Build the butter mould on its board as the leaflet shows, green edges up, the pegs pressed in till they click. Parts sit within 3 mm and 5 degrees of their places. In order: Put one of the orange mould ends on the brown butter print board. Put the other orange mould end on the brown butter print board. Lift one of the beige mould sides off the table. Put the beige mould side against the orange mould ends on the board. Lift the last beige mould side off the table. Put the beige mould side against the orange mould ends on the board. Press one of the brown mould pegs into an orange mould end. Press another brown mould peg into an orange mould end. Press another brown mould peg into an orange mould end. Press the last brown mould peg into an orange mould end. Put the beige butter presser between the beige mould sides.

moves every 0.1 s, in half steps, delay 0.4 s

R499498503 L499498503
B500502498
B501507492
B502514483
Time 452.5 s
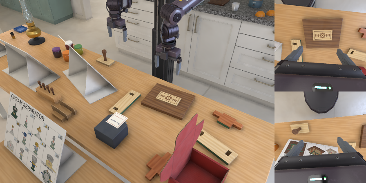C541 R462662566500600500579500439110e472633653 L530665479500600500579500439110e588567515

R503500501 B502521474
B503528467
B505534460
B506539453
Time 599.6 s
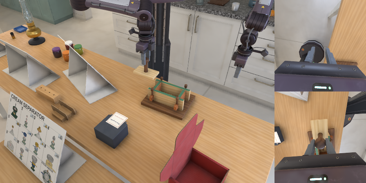C541 R506663495500600501555500583032e433576499 L623679483499600501447500415034e655564532

R568532485498498499500
R539526502498498499500
R514516507
hold
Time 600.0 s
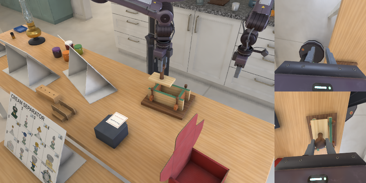C541 R526665480499600500554500584032e457564485 L623679483499600501447500415034e655564532

hold
R499498502
hold
hold
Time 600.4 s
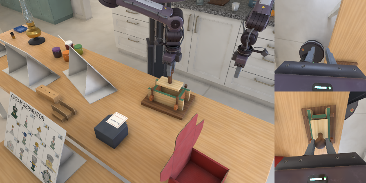C541 R535670479500600500553501585032e468569484 L623679483499600501447500415034e655564532

hold
hold
R495498504
R493496503
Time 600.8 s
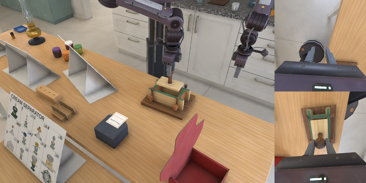C541 R535670479500600500553500585032e468569484 L623679483499600501447500415034e655564532

hold
R496498502
hold
hold
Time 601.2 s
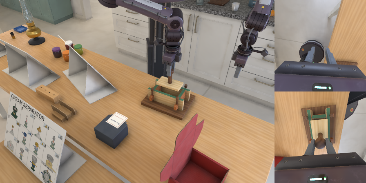C541 R534670479500600500553500585032e468569484 L623679483499600501447500415034e655564532

R499510504498500503500
R499522504497500505500
R501528506494500506500
R503530507493500507500
R499526504
R498516503
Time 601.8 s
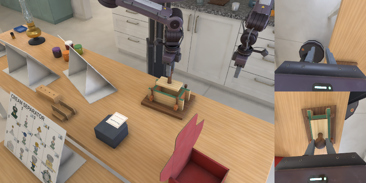C541 R534671479499600499553501585032e468570484 L623679483499600501447500415034e655564532

R498510503
R498506503
R496504502502500497500
R496504499505500496500
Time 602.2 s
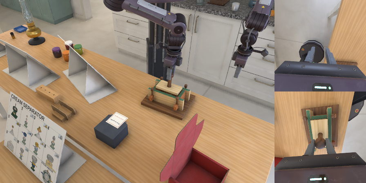C541 R535677480494600495553507585032e474573484 L623679483499600501447500415034e655564532

R495504497508500496500
R495506497508502496500
hold
R497498501501500498500
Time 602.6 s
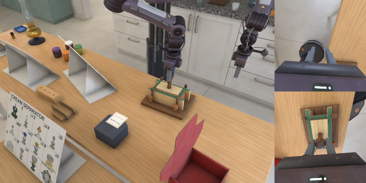C541 R535679480495600496553506585032e473575485 L623679483499600501447500415034e655564532

hold
hold
hold
hold
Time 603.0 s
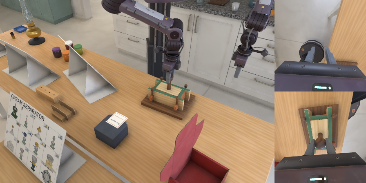C541 R534681479498600501554500584032e471575485 L623679483499600501447500415034e655564532

R498512503
R498528503
R498538503e517516504
R499542502
R499540502
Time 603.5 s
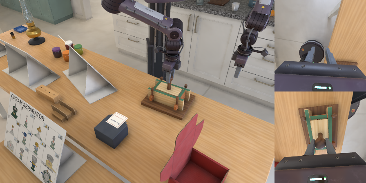C541 R534681479498600501553500585032e471576485 L623679483499600501447500415034e655564532

R498536503
R496524502
R497514501
hold
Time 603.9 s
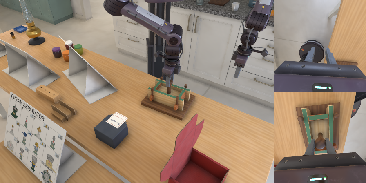C541 R534690479498600501553500585032e474580486 L623679483499600501447500415034e655563532

R498502503
hold
hold
R499498502 L499496502
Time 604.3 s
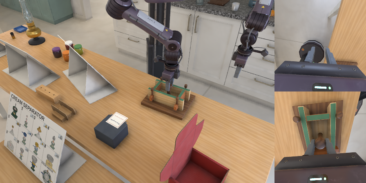C541 R534694479498600501553500584032e475583487 L623679483499600501447500415034e655563532

hold
hold
hold
R496498502500500500523
hold
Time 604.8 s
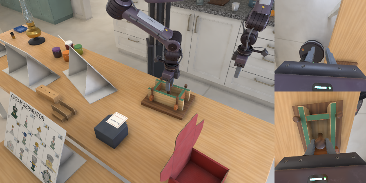C541 R534694479498600501553500585032e475583487 L623679483499600501447500415034e655563532

hold
hold
hold
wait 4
R499488502
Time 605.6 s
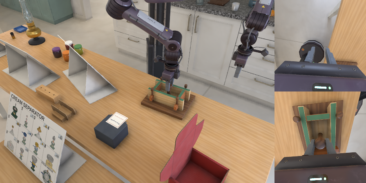C541 R534694479498600501553500585040e475583487 L623679483499600501447500415034e655563532

R498474503
R495452504
R492428502
R471422504
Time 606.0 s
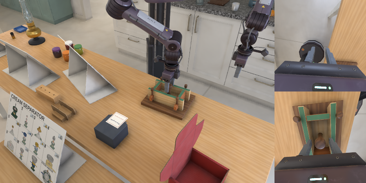C541 R534694479498600501553500585055e475582487 L623679483499600501447500415034e655563532

R442434511e437454496
R418446517e425458505
R409454521e413464514 L496496502
R409458521e415470522
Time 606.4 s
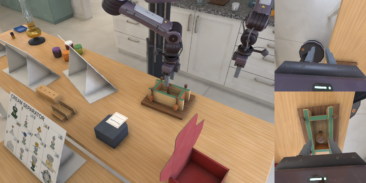C541 R533682479498600501553500585055e471577485 L623679483499600501447500415034e655563532

R413460519e419466527
R431468514e439476526
R453480512e458484520
R477488506e482490509
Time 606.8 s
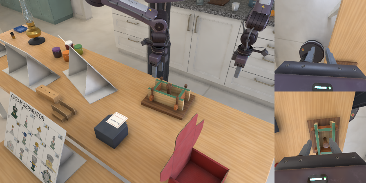C541 R515670483498600501554500584055e454568487 L623679483499600501447500415034e655563532

Re496498502
R497498501
hold
hold
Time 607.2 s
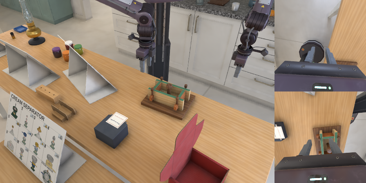C541 R502664485498600501553500585055e439562493 L623679483499600501447500415034e655563532

hold
hold
R501500503
R501502503
hold
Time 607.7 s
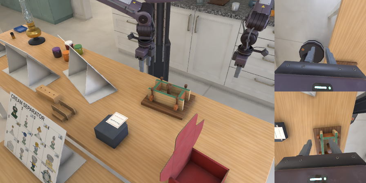C541 R502664485498600501553500585055e438562493 L623679483499600501447500415034e655563532

hold
hold
hold
hold
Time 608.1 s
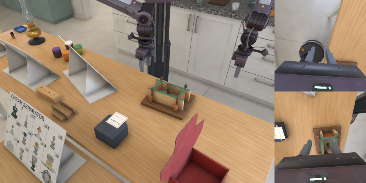C541 R502664485498600501553500585055e438562493 L623679483499600501447500415034e655563532

R499500502
hold
hold
hold
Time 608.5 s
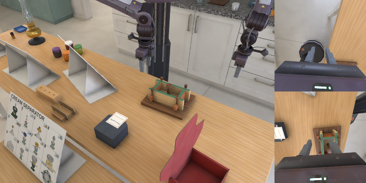C541 R502664485498600501553500585055e438562493 L623679483499600501447500415034e655563532

hold
hold
hold
hold
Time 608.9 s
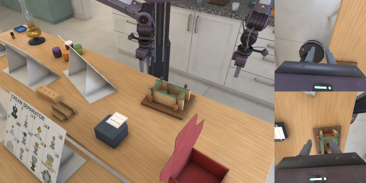C541 R502665485498600501553500585055e438562493 L623679483499600501447500415034e655563532

done
